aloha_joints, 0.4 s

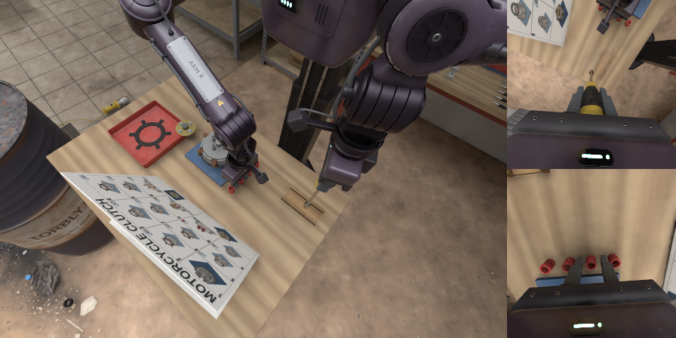R joints 78 2 -119 85 -60 -10 -96, 376 34 860, 0 0 -100, 100 0 0, 33. L joints 135 61 -126 133 -80 18 87, 359 248 1142, -1 1 -100, -94 -34 0, 29. Torso joints 861. Base. Camera 611 255 1539, -38 -28 -88, -65 76 4
[2.354, 1.060, -2.195, 2.317, -1.397, 0.315, 1.512, 0.26, 1.355, 0.026, -2.073, 1.477, -1.044, -0.175, -1.679, 0.30, 0.861, 0.000, 0.000, 0.000]

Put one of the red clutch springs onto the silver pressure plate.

[2.354, 1.060, -2.195, 2.317, -1.398, 0.316, 1.512, 0.00, 1.355, 0.026, -2.072, 1.479, -1.046, -0.175, -1.677, 0.00, 0.861, 0.000, 0.000, 0.000]
